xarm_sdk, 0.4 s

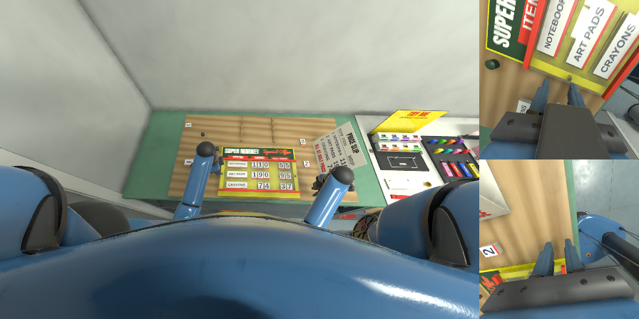R 313 -369 888, 0 0 -100, -100 0 0, 24. L 420 126 886, 6 -8 -99, -98 -20 -4, 38. Base. Camera 93 1 1667, 44 1 -90, 3 -100 0
right.set_servo_cartesian([312.8, -369.1, 888.2, -179.9, 0.3, -90.2])
right.set_gripper_position(213)
left.set_servo_cartesian([420.2, 126.1, 885.9, -177.6, -5.2, -78.6])
left.set_gripper_position(340)
base.move(0.0, 0.0, 0.0)

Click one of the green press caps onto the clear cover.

right.set_servo_cartesian([312.9, -371.2, 888.9, -180.0, 0.0, -90.2])
left.set_servo_cartesian([533.6, 181.0, 888.2, -176.7, -11.5, -66.1])
base.move(-0.2, 0.2, 0.0)
